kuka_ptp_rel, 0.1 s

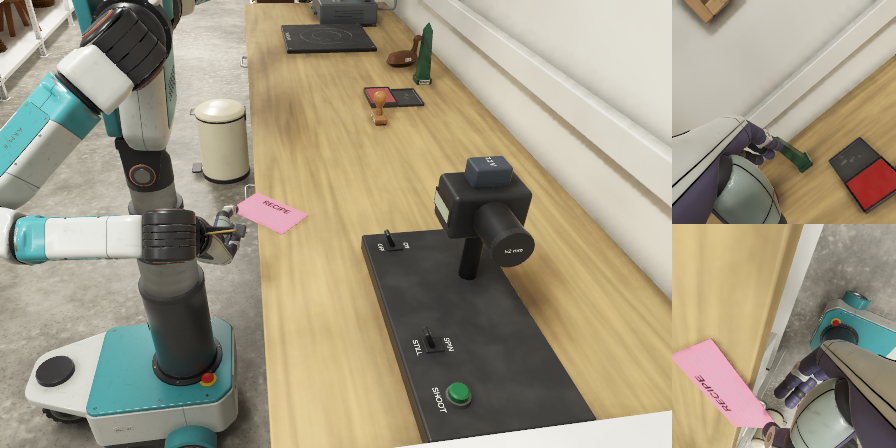R joints -50 23 49 133 103 -89 99, 190 -274 881, 34 94 0, 0 0 -100, 25, tips 15 28 122, 21 68 123, 4 67 123, -12 68 120, -28 69 108. L joints 85 62 -45 105 71 -97 34, 534 323 1154, 0 0 -100, -100 0 0, 93, tips 15 10 122, 21 -103 119, 4 -105 123, -13 -106 119, -28 -102 98. Torso joints 367. Camera 237 -1065 1431, 14 80 -58, 99 -16 2

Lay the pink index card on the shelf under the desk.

R: PTP_REL {A1 0.38, A2 0.02, A3 -1.11, A4 0.96, A5 -0.91, A6 0.72, A7 1.10}
R: GRIP(17.0)
R: SET_thumb({thumb_x 0.0, thumb_y 1.0, thumb_z 0.0})
R: SET_ring({ring_x 0.0, ring_y -1.1, ring_z 0.0})
